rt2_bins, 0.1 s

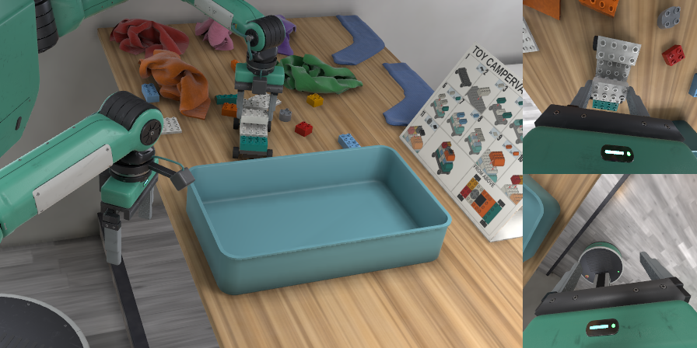R 506 -204 226, 0 0 -100, 0 -100 0, 110. L 529 467 87, -1 0 -100, 96 29 -1, 62. Base. Camera 891 -1080 1025, -17 80 -57, 96 27 10

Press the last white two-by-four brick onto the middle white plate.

0 128 128 128 128 128 128 0 128 128 128 128 128 128 133 128 128 128
